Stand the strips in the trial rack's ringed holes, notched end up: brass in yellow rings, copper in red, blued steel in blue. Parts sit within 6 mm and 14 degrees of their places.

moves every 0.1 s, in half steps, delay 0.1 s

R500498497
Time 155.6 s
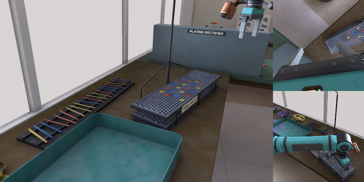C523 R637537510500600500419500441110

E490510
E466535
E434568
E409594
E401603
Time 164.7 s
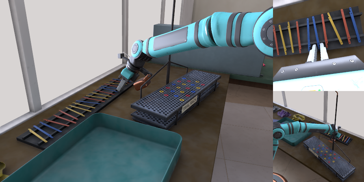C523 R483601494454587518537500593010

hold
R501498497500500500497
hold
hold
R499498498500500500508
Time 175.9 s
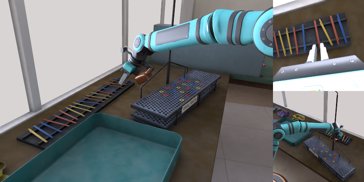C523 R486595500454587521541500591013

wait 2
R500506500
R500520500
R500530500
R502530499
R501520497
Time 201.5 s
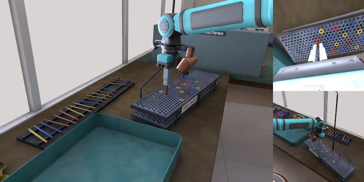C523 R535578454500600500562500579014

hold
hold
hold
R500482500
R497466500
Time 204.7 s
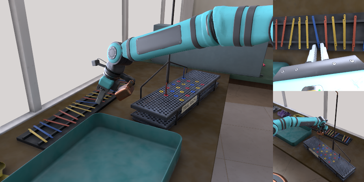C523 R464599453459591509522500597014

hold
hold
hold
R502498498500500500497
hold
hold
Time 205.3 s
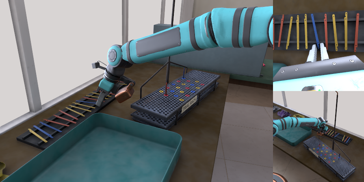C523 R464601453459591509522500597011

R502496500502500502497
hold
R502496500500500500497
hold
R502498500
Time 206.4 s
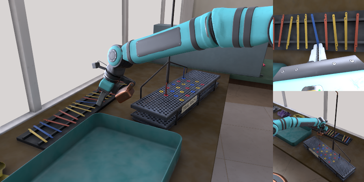C523 R464601453459591509522500597005

R519428502511486495508
R539402508523470491500
R571382516538446488500
R596378522553424490500
R616386526564412492500
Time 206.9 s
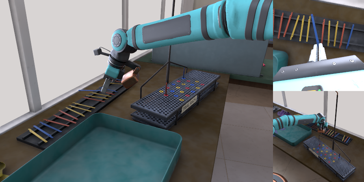C523 R471584455461591514501485599005

R625398527568410494500
R625410527571414493500
R624418527570420495500
R622426526569426493500
R618432525569432494500
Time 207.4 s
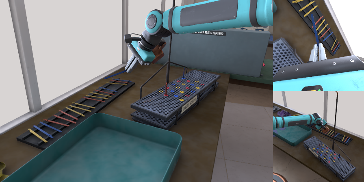C523 R497564461450582529446444563005

R613436523566436493500
R609440523567440491500
R605444524566442490500
R601448527565446487500
R598452532567448485500
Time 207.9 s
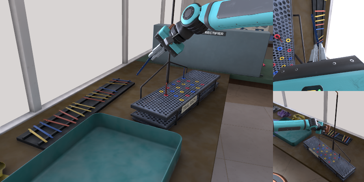C523 R520551466438568540427432501005

R596458536569450482500
R592462538572452481500
R586470543573454476500
R578478549575458474500
R566486552574462473500
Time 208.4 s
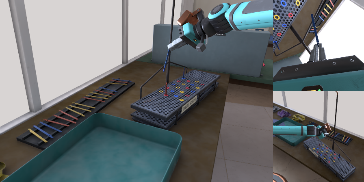C523 R539544474431554547428456446005

R552500553570468475500
R536516552559476479500
R521538538542484486500
R510558521525492492500
R503576507
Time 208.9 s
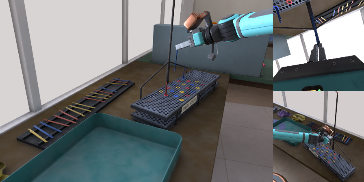C523 R548547485428543554438495422005

R501576502
R500562497
R500540497
hold
R500506497
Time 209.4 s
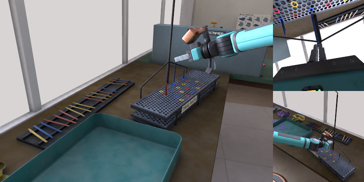C523 R548560486428542555438498421005

hold
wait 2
R499504498
R499510498
R499518498
R499524498
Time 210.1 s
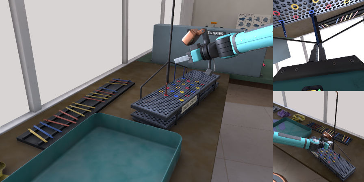C523 R548562486428542555438498421005

R500538497
R500552497
R500558497
R500554497
R500540497
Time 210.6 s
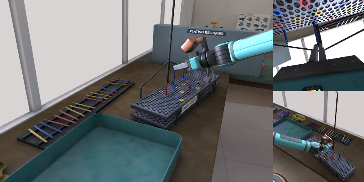C523 R548571486428542555438498421005

R500530497
R500516497
hold
hold
hold
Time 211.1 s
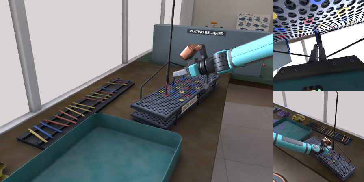C523 R548577486428542555438498421005

R500498500500500500510
R500498500500500500508
hold
R500496497
hold
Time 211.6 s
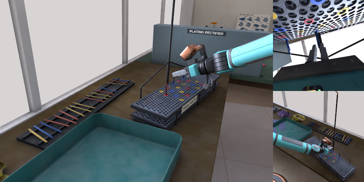C523 R548577486428542555438498421013

hold
hold
R500482497
R499462496498500501500
R493440488491506505500
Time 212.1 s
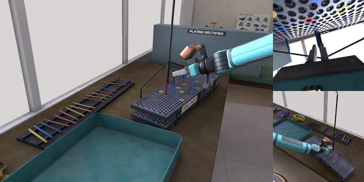C523 R548576486428542555438498421013

R484426477479514512500
R473428466468524518500
R463434458461532522500
R456444457455536524500
R451454459455536525500
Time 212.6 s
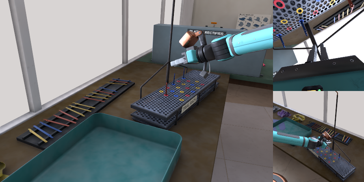C523 R543563480431546557429477433013

R446466465456536525500
R441478471457536525500
R439484475456538525500
R438488479456538523500
R438496485458538522500
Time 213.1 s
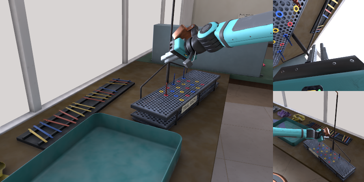C523 R531557474438553558422447466013

R435504491459538518500
R435512495459538517500
R433514499458538516500
R431522506456544516500
R426526513452548515500
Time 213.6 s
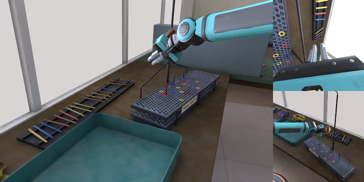C523 R517559473447563556426433505013

R424534517449552513500
R419542523441562512500
R416550529436572513500
R415558535432582516500
R417564535429590518500
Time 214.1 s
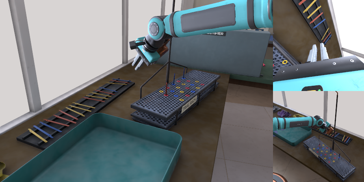C523 R500568478462580547448440561013

R421568532430596522500
R427570528433598526500
R437574525440596531500
R450576519447592533500
R465572512458576533500
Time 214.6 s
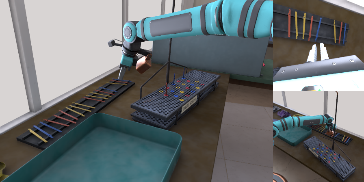C523 R485583484472592526513477596013

R477562507472560530500
R491544503482540523500
R497530499491524515500
hold
hold
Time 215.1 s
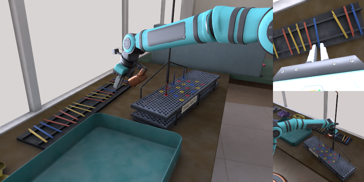C523 R481595486464591521549499587013

hold
R502498499
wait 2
R502512499
R502526499
R502534499
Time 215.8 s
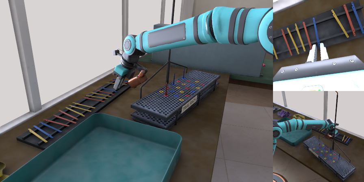C523 R481596486464591521550500587013

R502528499
R502516499
hold
hold
R501498497
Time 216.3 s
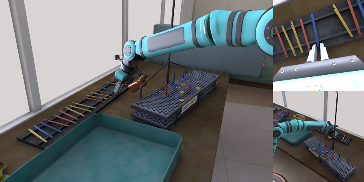C523 R481601486464591521550500587013

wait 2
R502496499498500501497
R502496499498500501496
hold
R501498497501500502497
hold
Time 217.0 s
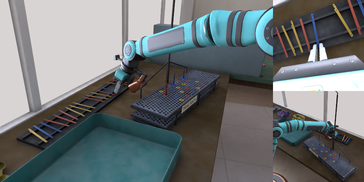C523 R481601486463591521550500587008

hold
hold
hold
R500482500500500500508
R500466500501498497500
R502444499504486491500
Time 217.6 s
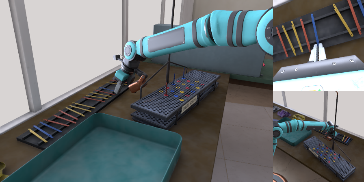C523 R481601486463590521550500587005

R507430496512468484500
R518414488523440476500
R534402479536418469500
R554396467548404469500
R567396460556398475500
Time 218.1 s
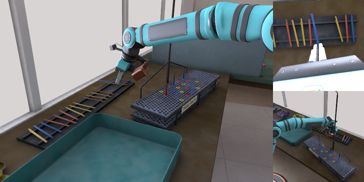C523 R483587484468592521522485596005

R577402455563398482500
R583410452566400484500
R586418450568406487500
R587422450569412488500
R587428451567420491500
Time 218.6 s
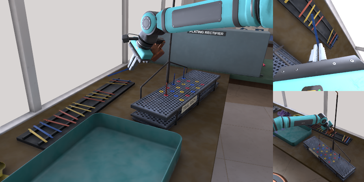C523 R499567475460584536452447570005

R585434452566426490500
R583438455565432489500
R579444457564438486500
R579448460563444487500
R577454461561448484500
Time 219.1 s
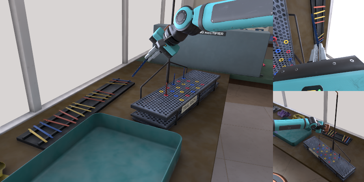C523 R516553466443568547425434505005

R578460463564450482500
R576464465565452478500
R575468466567454476500
R576474468569456473500
R572484468569458472500
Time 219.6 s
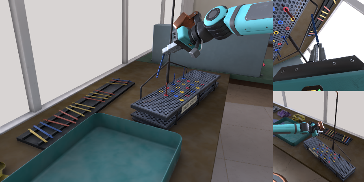C523 R532545458433553552426455451005

R564498472563464473500
R552514477552472477500
R533540485534482484500
R518560493521490490500
R507576496
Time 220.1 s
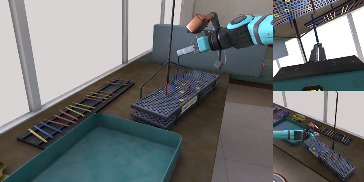C523 R545546453428543555437494423005

R503576498
R503558498
R502538499
hold
hold
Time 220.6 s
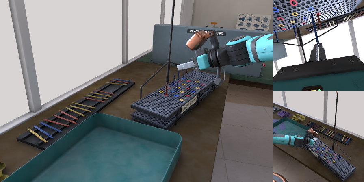C523 R545560453428542555438498421005

hold
hold
R499504498
R499510498
R499518498
R502524499
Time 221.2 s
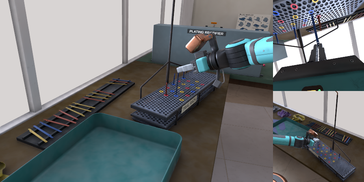C523 R545562453428542555438498421005

R502540499
R502554499
R500560500
R502556499
R500542497
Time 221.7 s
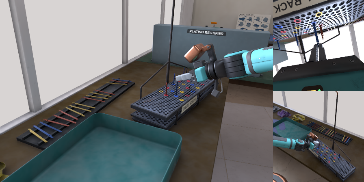C523 R545572453428542556438498421005

R500530497
R500516497
hold
hold
hold
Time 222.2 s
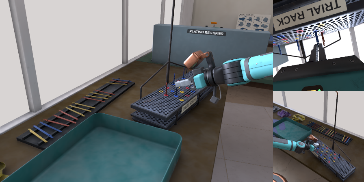C523 R545577453428542555438498421005

R502498499500500500510
R502498499500500500508
hold
hold
hold
hold
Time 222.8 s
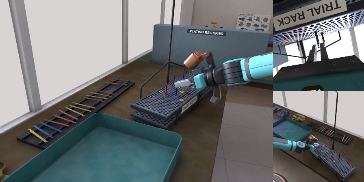C523 R545577453428542555438498421013

R502482499
R499466498498500501500
R486450501492502506500
R469442506481506512500
R441444516463514521500
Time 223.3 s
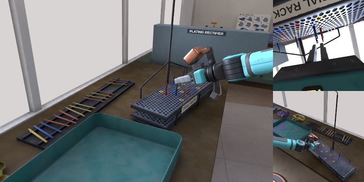C523 R544572453428542555438495422013

R418444522449520529500
R401456529439526530500
R397466529435528529500
R397476532432530528500
R401488532433534523500
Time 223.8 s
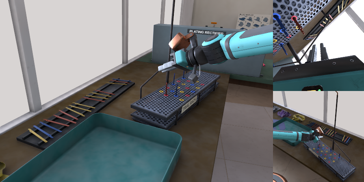C523 R526563459428549549431456442013

R406502533434536520500
R410510532437536516500
R416518533437540513500
R420526532437542508500
R422532533437546506500
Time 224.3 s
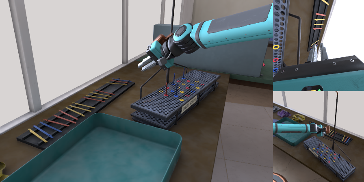C523 R506564466433562541429430489013

R425540532436550503500
R426546534432556501500
R430552532430564499500
R433556532428572499500
R437560528426580501500
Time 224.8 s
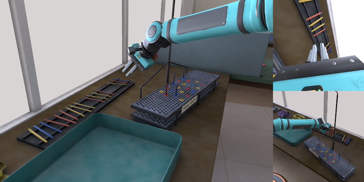C523 R490574473446578530439439549013

R444564523426590504500
R454564518430596507500
R464560513434598511500
R475554507440594510500
R484548501450580510500
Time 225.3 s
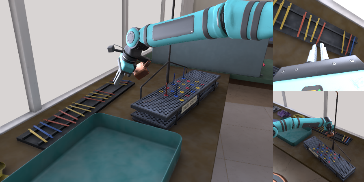C523 R480588478458589518492477597013

R492538500464564508500
R496526498477544507500
R500514498487526505500
hold
hold
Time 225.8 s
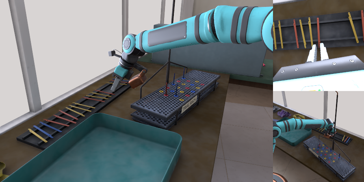C523 R478595478459590513530499595013

hold
R501514497
R501528497499502498500
R501534497
R502530499
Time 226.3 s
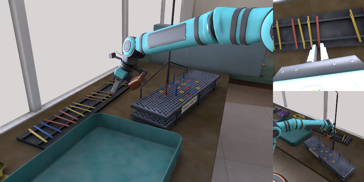C523 R478598478460591513531500595013

R502518499500500500500
hold
hold
hold
R501498497500500500497
hold
